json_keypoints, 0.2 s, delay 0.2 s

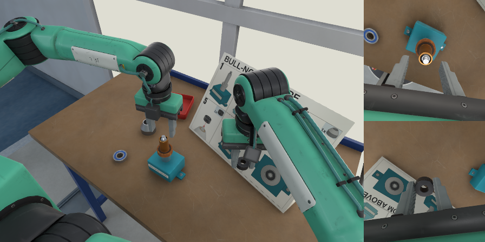R 406 -444 1014, 0 -1 -100, -31 95 -1, 29. L 451 -214 998, 0 0 -100, 0 -100 0, 51. Base. Camera 47 -446 1480, 66 28 -70, 37 -93 -2
{"right": {"points": [406.1, -443.4, 1134.3, 414.0, -467.6, 1014.5, 398.8, -421.2, 1014.1]}, "left": {"points": [450.4, -215.0, 1117.9, 450.5, -250.0, 997.8, 450.6, -178.9, 998.1]}, "base": [0.0, 0.0, 0.000]}

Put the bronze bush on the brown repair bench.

{"right": {"points": [406.7, -442.8, 1134.5, 413.0, -462.3, 1014.7, 400.9, -425.3, 1014.3]}, "left": {"points": [448.2, -216.6, 1071.9, 448.1, -252.2, 951.9, 448.1, -181.1, 951.9]}, "base": [0.0, 0.1, 0.000]}
